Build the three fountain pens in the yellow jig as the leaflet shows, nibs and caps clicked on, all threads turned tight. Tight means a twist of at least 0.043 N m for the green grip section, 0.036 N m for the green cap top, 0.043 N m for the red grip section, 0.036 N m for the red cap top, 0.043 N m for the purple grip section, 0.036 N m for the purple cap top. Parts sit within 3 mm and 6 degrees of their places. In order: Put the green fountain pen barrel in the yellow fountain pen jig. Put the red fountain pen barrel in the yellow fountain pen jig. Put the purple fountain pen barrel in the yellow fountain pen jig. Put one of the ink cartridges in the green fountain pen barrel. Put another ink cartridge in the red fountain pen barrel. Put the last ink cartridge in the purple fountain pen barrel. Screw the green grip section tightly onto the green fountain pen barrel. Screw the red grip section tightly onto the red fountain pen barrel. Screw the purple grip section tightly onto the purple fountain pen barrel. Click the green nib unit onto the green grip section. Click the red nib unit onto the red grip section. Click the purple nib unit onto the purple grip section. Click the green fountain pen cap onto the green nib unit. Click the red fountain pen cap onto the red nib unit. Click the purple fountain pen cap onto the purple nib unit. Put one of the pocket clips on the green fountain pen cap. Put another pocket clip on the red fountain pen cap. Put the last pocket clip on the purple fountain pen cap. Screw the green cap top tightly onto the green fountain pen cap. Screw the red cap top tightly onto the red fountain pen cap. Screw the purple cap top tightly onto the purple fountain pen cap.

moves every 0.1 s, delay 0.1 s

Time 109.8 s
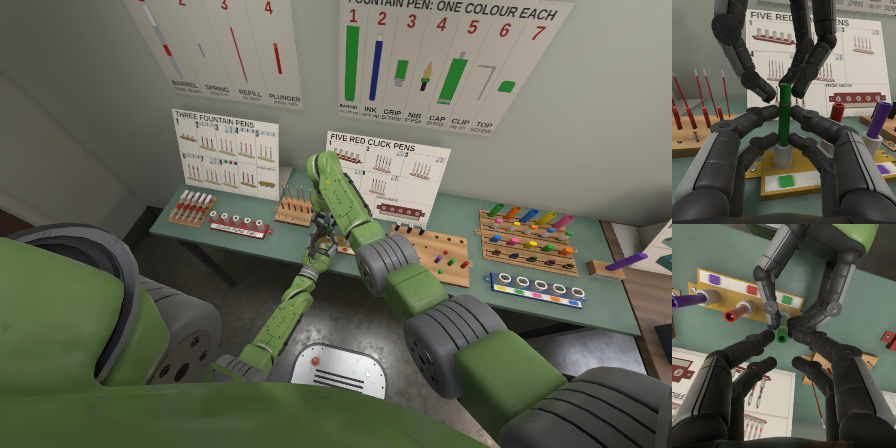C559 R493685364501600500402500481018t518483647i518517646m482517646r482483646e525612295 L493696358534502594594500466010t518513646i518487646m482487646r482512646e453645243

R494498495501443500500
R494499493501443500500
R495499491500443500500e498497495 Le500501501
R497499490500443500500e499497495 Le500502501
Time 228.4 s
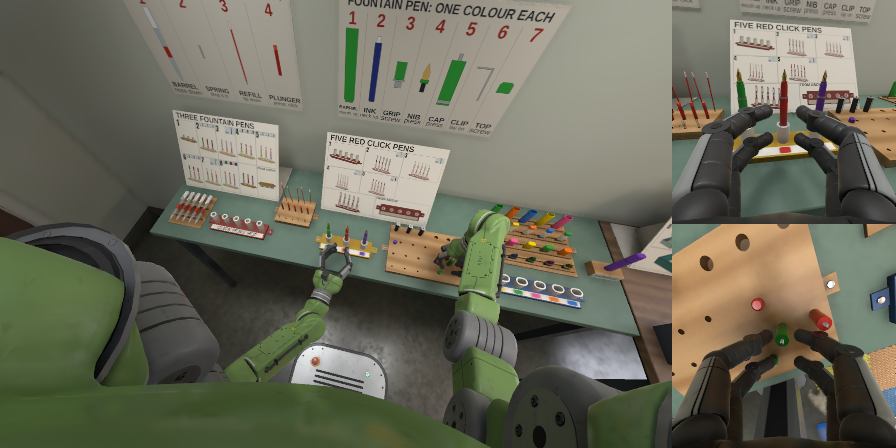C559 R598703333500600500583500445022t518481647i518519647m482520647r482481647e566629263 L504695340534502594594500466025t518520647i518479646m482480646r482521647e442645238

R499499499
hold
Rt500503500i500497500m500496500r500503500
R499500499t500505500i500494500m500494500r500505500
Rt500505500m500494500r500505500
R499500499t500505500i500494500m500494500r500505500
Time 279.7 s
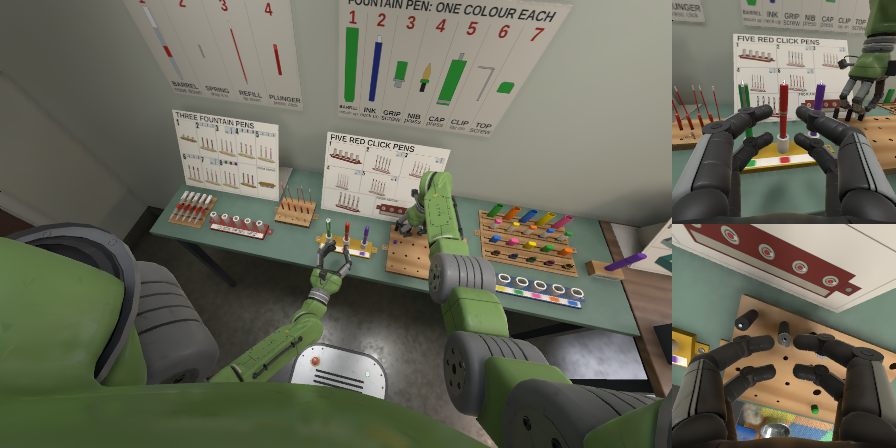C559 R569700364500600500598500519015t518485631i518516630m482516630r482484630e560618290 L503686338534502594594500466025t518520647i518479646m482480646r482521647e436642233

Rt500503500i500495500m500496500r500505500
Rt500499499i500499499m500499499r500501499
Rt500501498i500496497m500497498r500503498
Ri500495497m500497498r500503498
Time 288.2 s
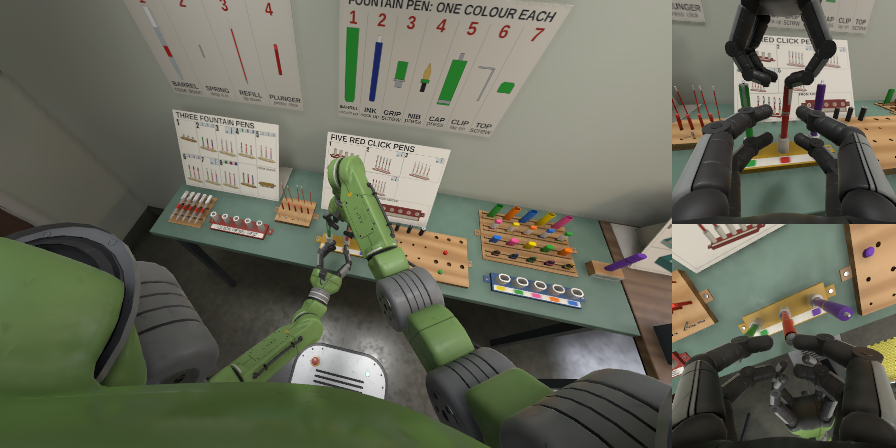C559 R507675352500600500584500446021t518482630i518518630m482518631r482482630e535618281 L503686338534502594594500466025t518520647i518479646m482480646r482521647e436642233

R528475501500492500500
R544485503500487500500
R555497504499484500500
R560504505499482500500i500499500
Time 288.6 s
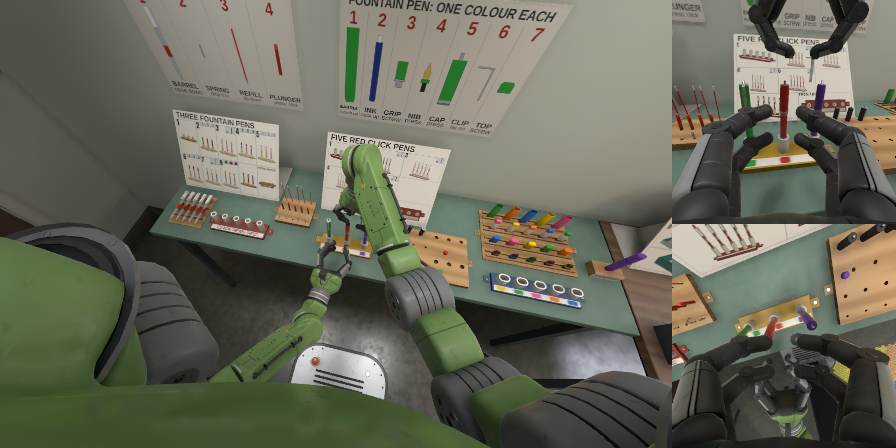C559 R521668354500600500591500459023t518481630i518521630m482518631r482482631e543616280 L503686338534502594594500466025t518520647i518479646m482480646r482521647e437642234

R560507505500482500500
R560507505500482499500
R559507505500482499500i500498501
R559507505500482500500
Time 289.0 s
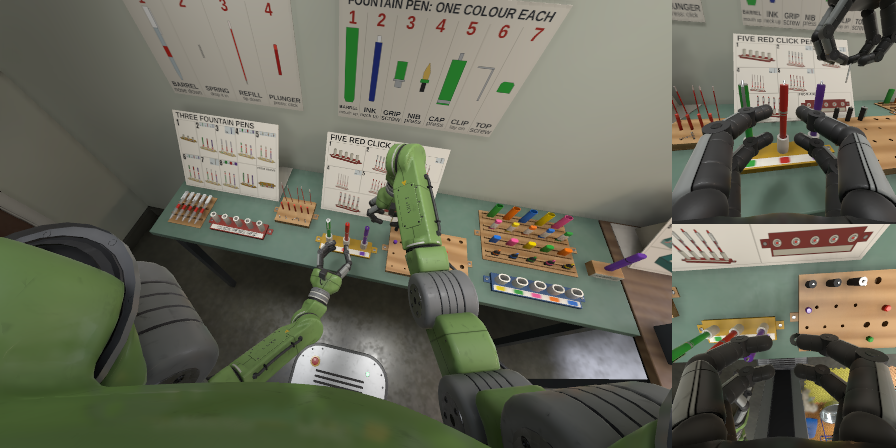C559 R546671357500600499599500484022t518481630i518520630m482518631r482482631e552615281 L503686338534502594594500466025t518520647i518479646m482480646r482521647e436642233

R560508505500482500500
R558511506501482499500i500499500
R554518506501483499500
R539532504501488499500
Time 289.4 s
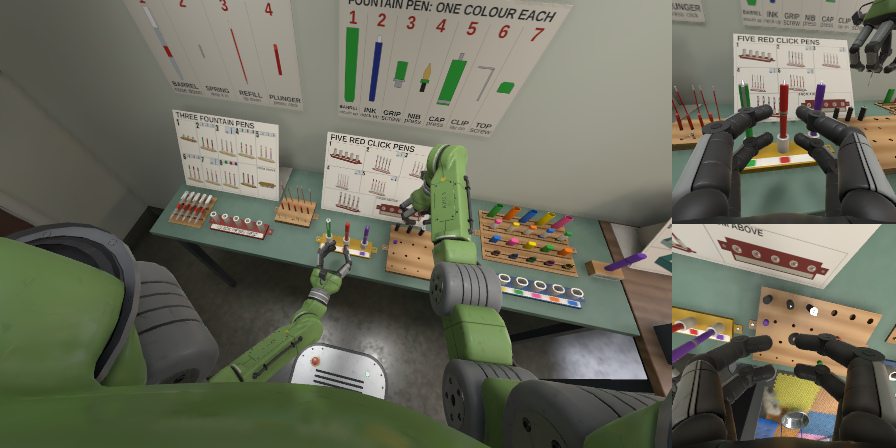C559 R571676360499600499599501511021t518481630i518518631m482518631r482482631e562614285 L503686338534502594594500466025t518520647i518479646m482480646r482521647e436642233

R523543502501494499500
R509543500
R501536499i500500499
R498529499
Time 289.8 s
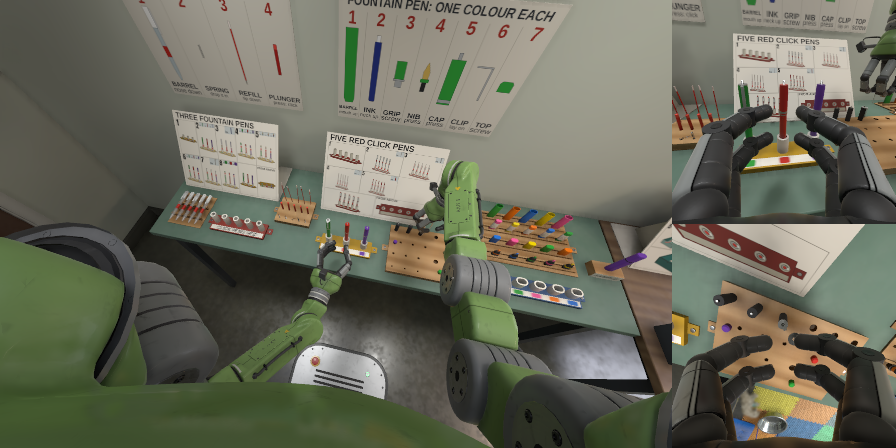C559 R580691362500600499598501519021t518481630i518518631m482518631r482482631e564616287 L503686338534502594594500466025t518520647i518479646m482480646r482521647e436642233

R498521499
R499511499501500500500
hold
hold
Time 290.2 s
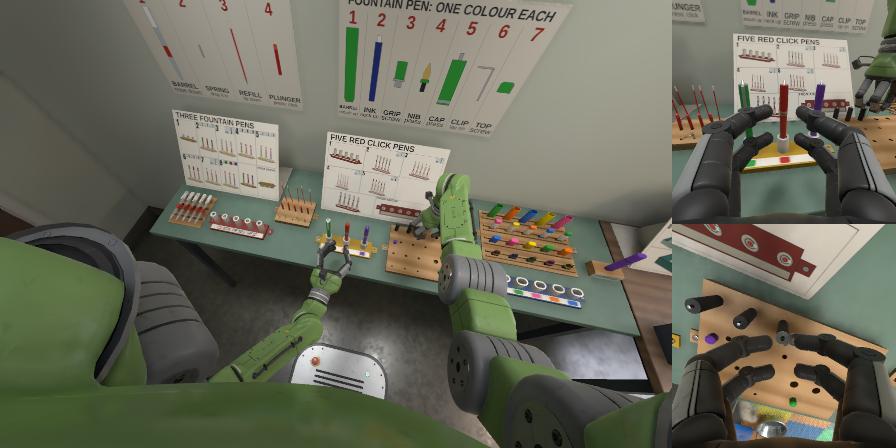C559 R580700361500600500598500519020t518482630i518518630m482518631r482482631e565619288 L503686338534502594594500466025t518520647i518479646m482480646r482521647e436642233

hold
hold
R499499500
hold
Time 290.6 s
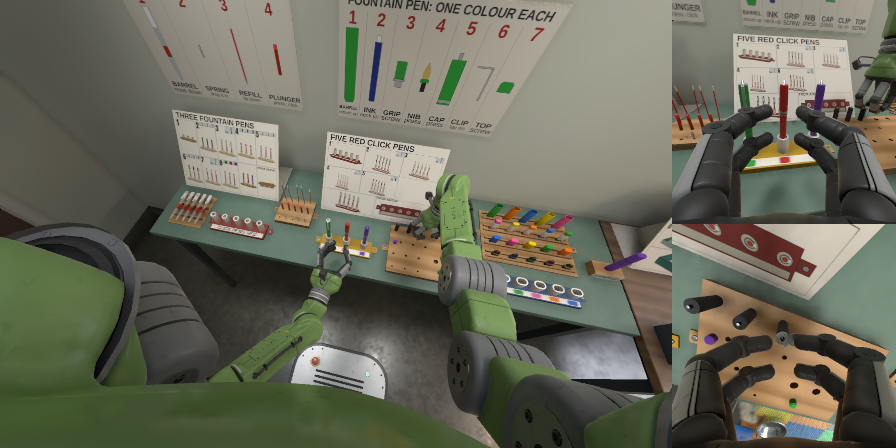C559 R580700362500600500598500519020t518482630i518518630m482518631r482482631e565619288 L503686338534502594594500466025t518520647i518479646m482480646r482521647e436642233

R499499500i500501501
hold
hold
hold
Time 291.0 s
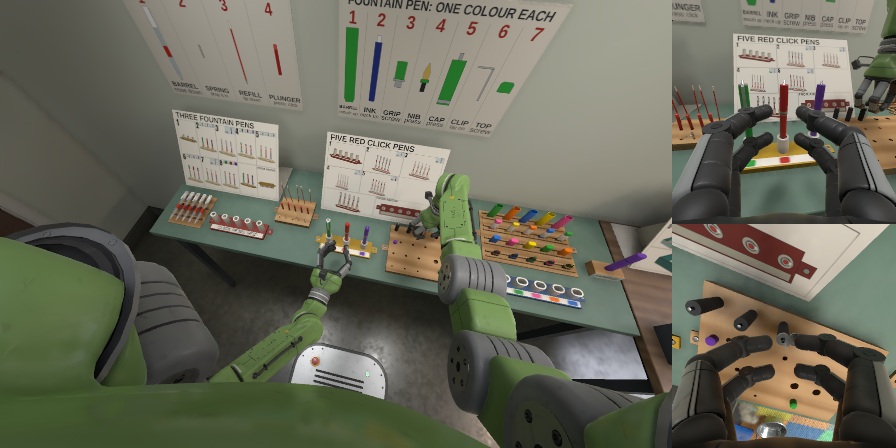C559 R580700362500600500598500519021t518482630i518519631m482518631r482482631e565619288 L503686338534502594594500466025t518520647i518479646m482480646r482521647e436642233

hold
R499500499t500505500i500495500m500494500r500505500
R499501499
Ri500495500m500494500r500505500
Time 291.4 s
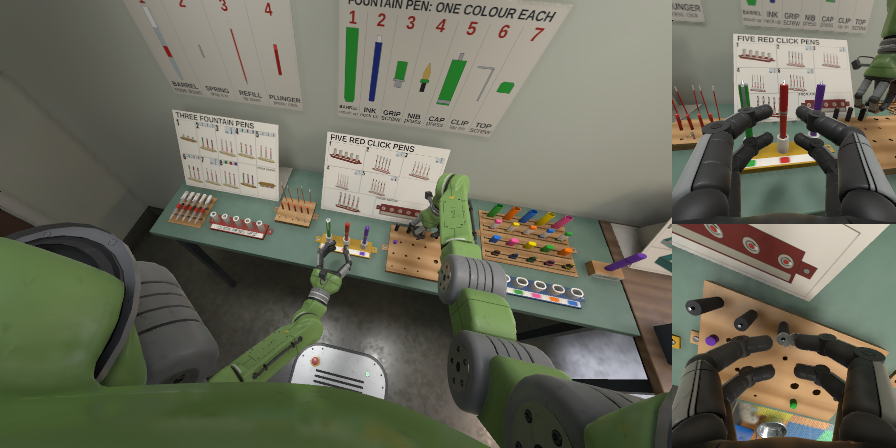C559 R580700362500600500598500519016t518484630i518517631m482516631r482484631e565619289 L503686338534502594594500466025t518520647i518479646m482480646r482521647e436642233

Rt500503500i500495500m500496499r500505500
Ri500495500
Rt500499500i500498499r500501499
Rt500500499i500495497m500496498r500502498
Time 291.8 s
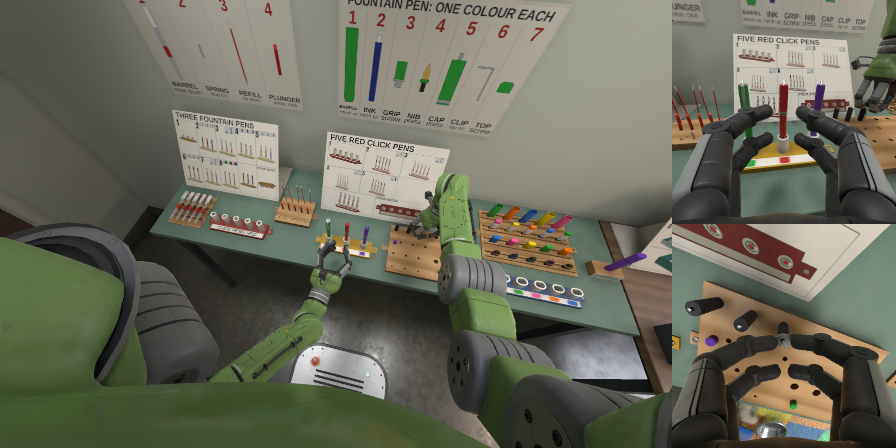C559 R580700362500600500598500519011t518487631i518514632m482511630r482489631e565619289 L503686338534502594594500466025t518520647i518479646m482480646r482521647e436642233

Rt500502498i500494496m500495497r500503497
Rt500503499i500493497m500495498r500504499
Rt500503499r500503499
Ri500493497m500498500r500502500
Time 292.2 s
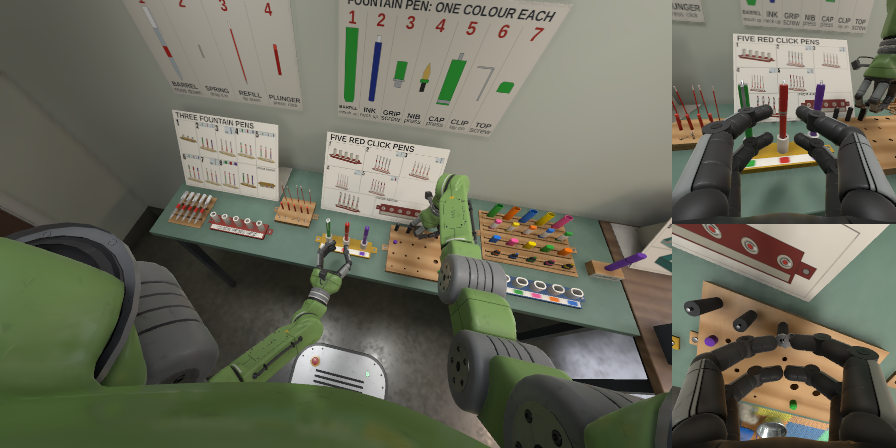C559 R580701362500600500598500519011t518487630i518514631m482507628r482492628e565619289 L503686338534502594594500466025t518520647i518479646m482480646r482521647e436642233

R498499499t500503499i500492497r500502500
R498498499m500498500
R499497499t500504498m500497499r500503499
R499496498t500503499i500491496
R498494499t500502501i500495499m500504502r500497502
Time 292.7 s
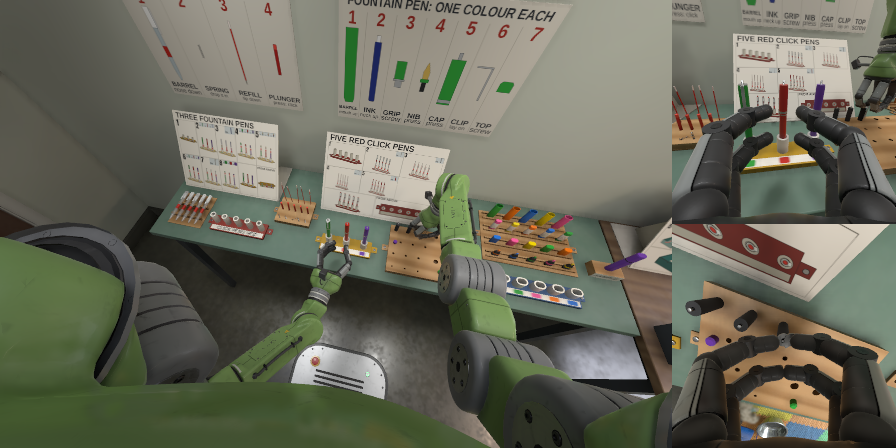C559 R580700362500600500598500519009t518488630i518514632m482506629r482493629e564619288 L503686338534502594594500466025t518520647i518479646m482480646r482521647e436642233

R498493499
R499492499i500495498r500498501
R500489498i500495498
R501488497m500501500
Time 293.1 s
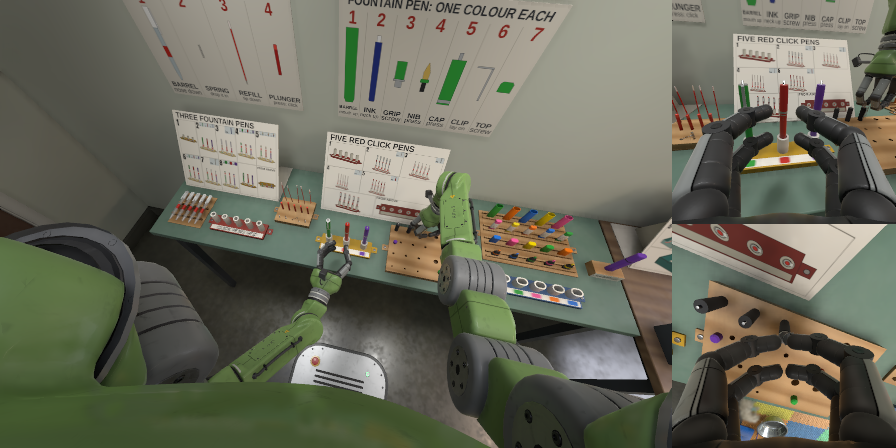C559 R580698362500600500598500519004t518490631i518510631m482509631r482490631e564618288 L503686338534502594594500466025t518520647i518479646m482480646r482521647e436642233

R501492497
hold
hold
Ri500501500
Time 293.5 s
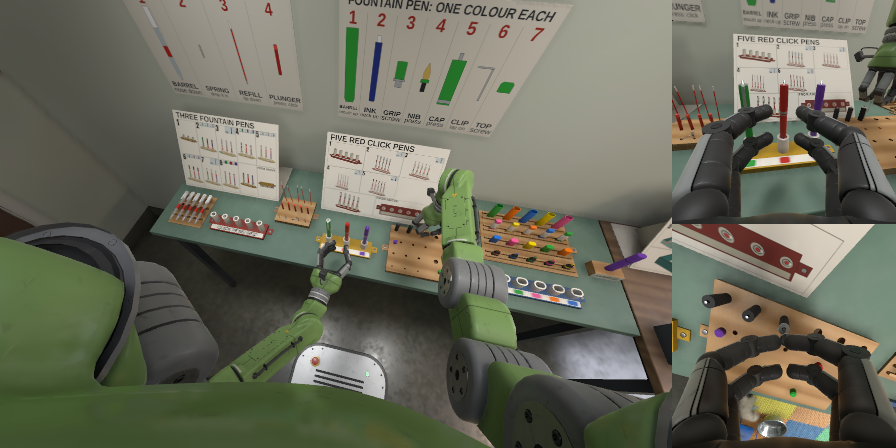C559 R580695361500600500598500519002t518490631i518508630m482510631r482490631e564618287 L503686338534502594594500466025t518520647i518479646m482480646r482521647e436642233

hold
hold
Ri500501500
R500495499
R500488499i500501500
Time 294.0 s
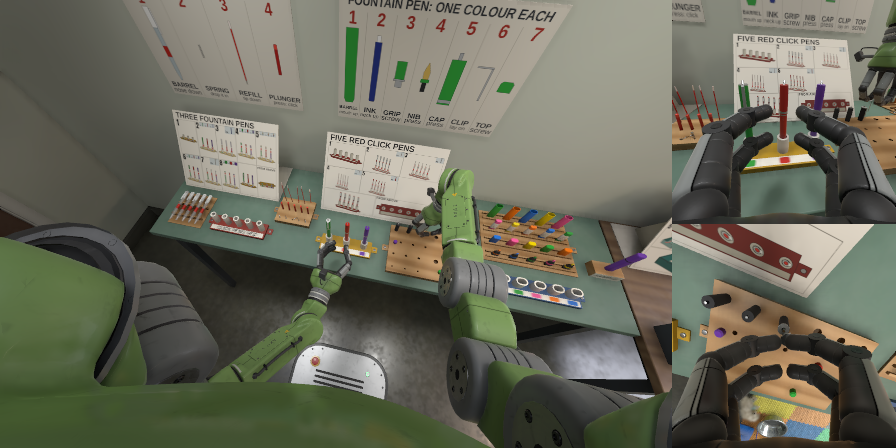C559 R580695361500600500598500519003t518490631i518509630m482510631r482490631e564618287 L503686338534502594594500466025t518520647i518479646m482480646r482521647e436642233

R500478499
R498467499
R488461496500504500500
R473460493499511500500
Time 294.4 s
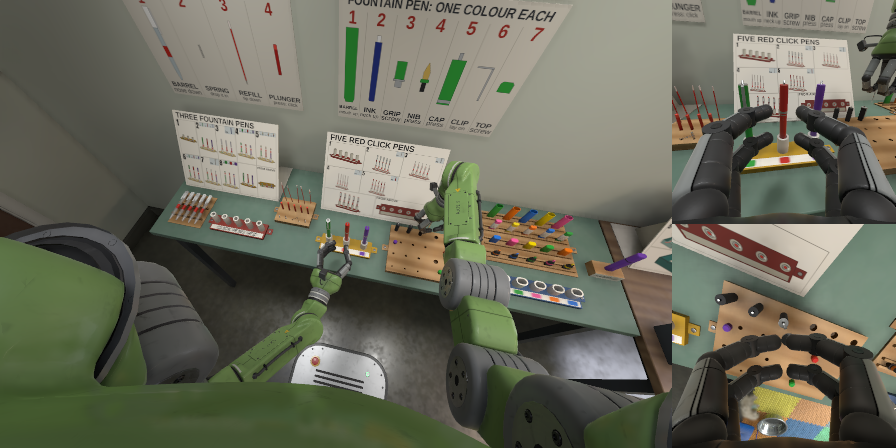C559 R579684361500600501598500519004t518490631i518510630m482510631r482490631e563616284 L503686338534502594594500466025t518520647i518479646m482480646r482521647e436642233

R459466490499517500500
R451473489499519500500e480495489 Le500500500
R446479488499520500500i500500501
R445481488499521500500
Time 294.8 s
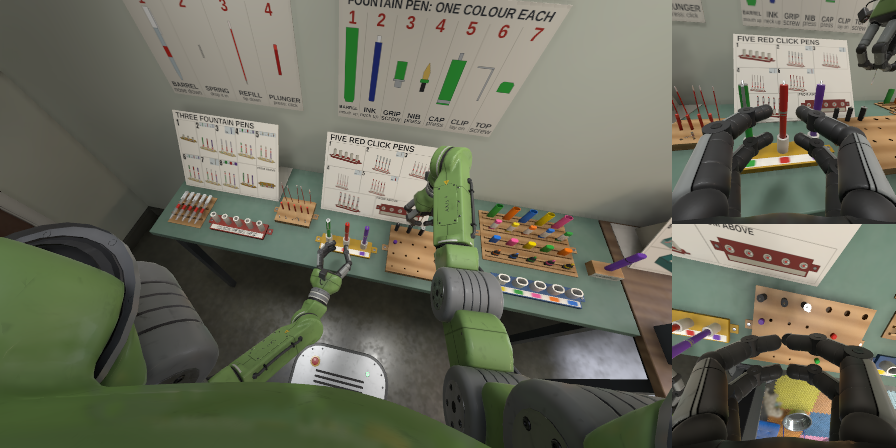C559 R562670357501600501600500495004t518490631i518510630m482510631r482490631e555614279 L503686338534502594594500466025t518520647i518479646m482480646r482521647e436642233

R444482488499522501500
R444482488499521501500
R445486488499522501500
R444492489500524500500
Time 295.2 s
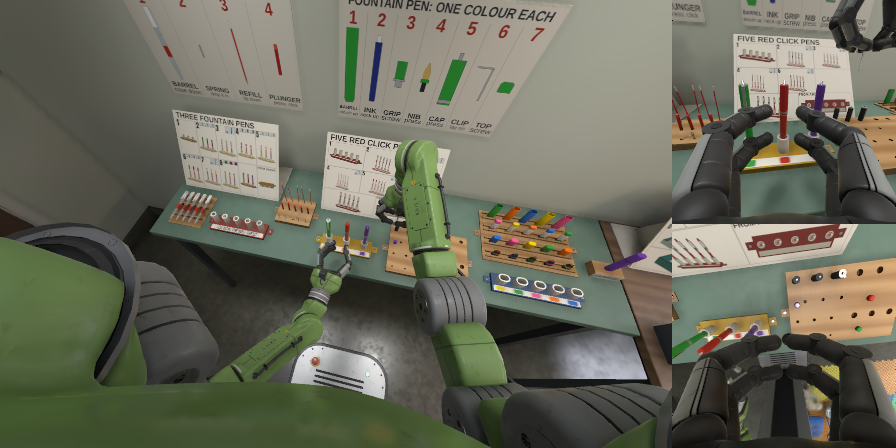C559 R539663352500600500593500464004t518490631i518510631m482510631r482490631e547614276 L503686338534502594594500466025t518520647i518479646m482480646r482521647e436642233

R455506491500519500500i500500499
R474523494499510501500
R490531497
R498527498500500501500
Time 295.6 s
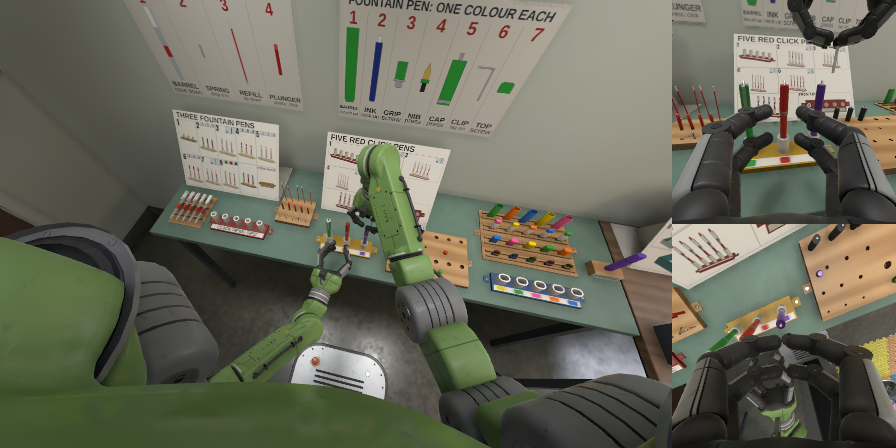C559 R523668349501600499583499444003t518490631i518510630m482510631r482490631e543619276 L503686338534502594594500466025t518520647i518479646m482480646r482521647e437642234

R501516499
R501509498
hold
hold
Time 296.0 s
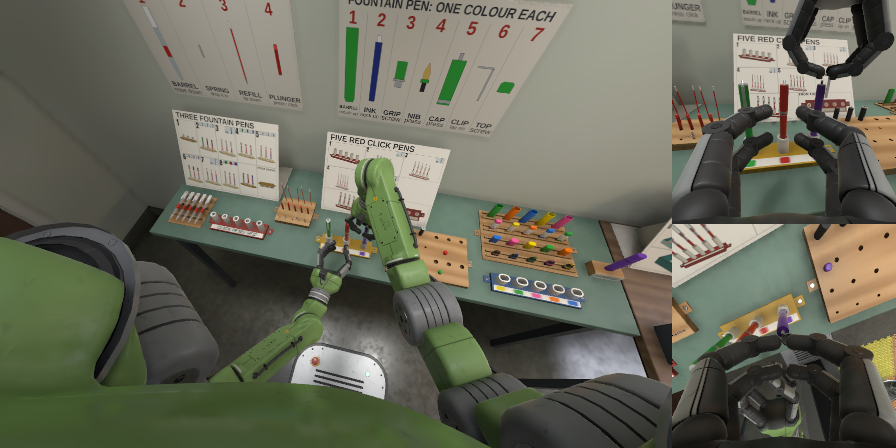C559 R523675348500600499583500444004t518490631i518510630m482510631r482490631e542621275 L503686338534502594594500466025t518520647i518479646m482480646r482521647e436642233

R501500499
hold
hold
hold
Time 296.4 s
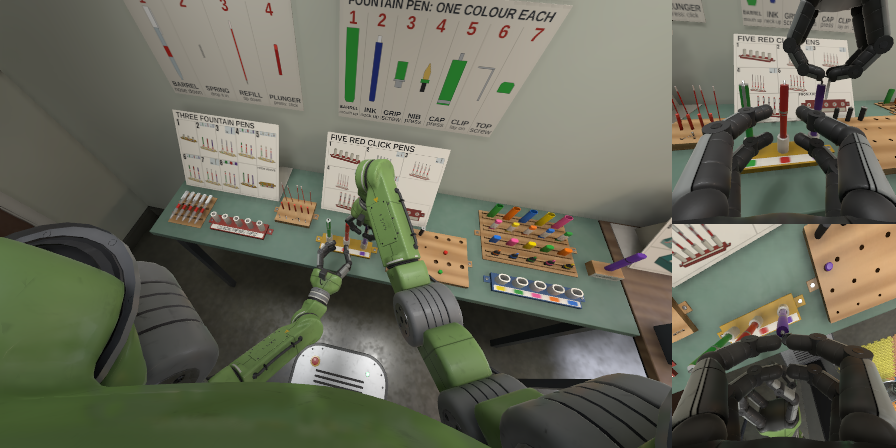C559 R523675348500600500583500444004t518490631i518510630m482510631r482490631e543621275 L503686338534502594594500466025t518520647i518479646m482480646r482521647e436642233

R500499499
hold
R500501500i500500501
R501503502
R501506502
R501507500
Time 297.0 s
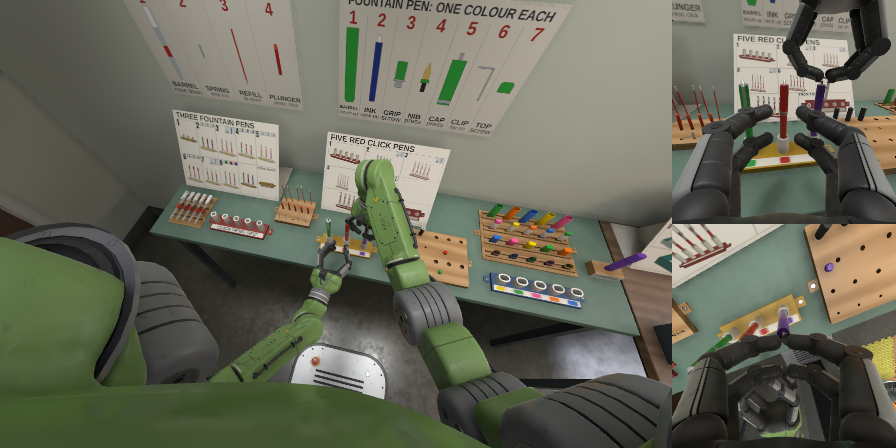C559 R523676349500600500583500444004t518490631i518510631m482510631r482490631e543621276 L503686338534502594594500466025t518520647i518479646m482480646r482521647e436642234

hold
Ri500501501
hold
Ri500502502
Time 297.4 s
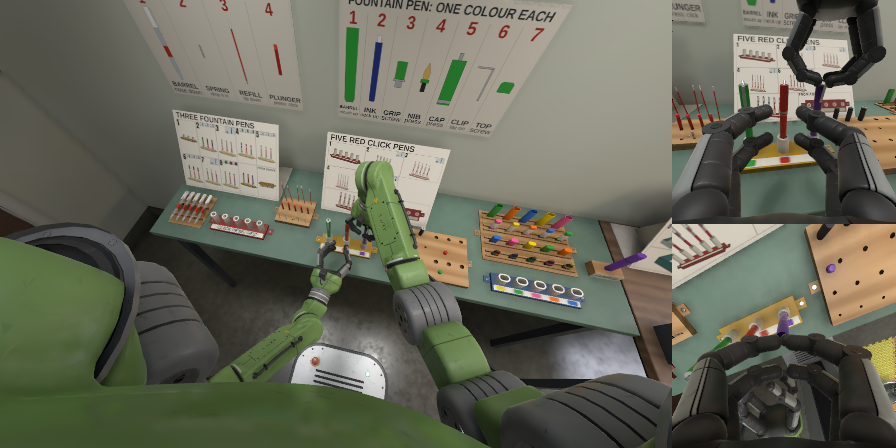C559 R523677350500600500583500444002t518490631i518509629m482510631r482490631e543622276 L503686338534502594594500466025t518520647i518479646m482480646r482521647e436642234

Rt500499500
R501497499
R501493498i500503503
R500493498
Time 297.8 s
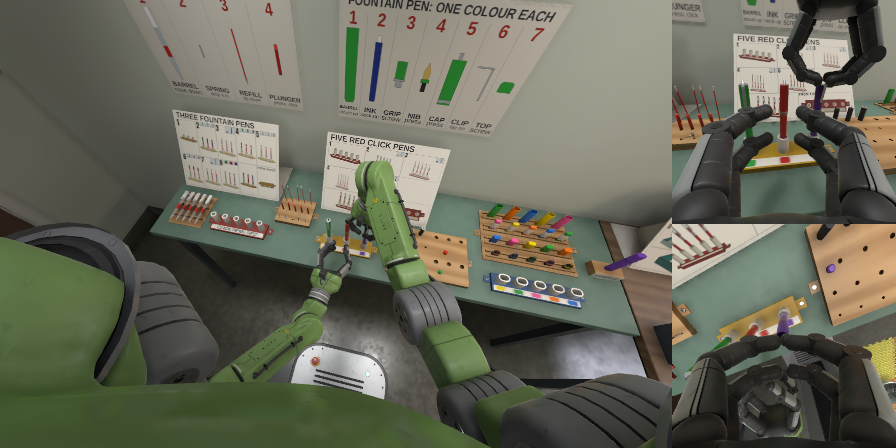C559 R523676349500600500583500444004t518490631i518510631m482510631r482490631e543621275 L503686338534502594594500466025t518520647i518479646m482480646r482521647e436642234

Rt500501500
R500498499
Ri500500499
hold
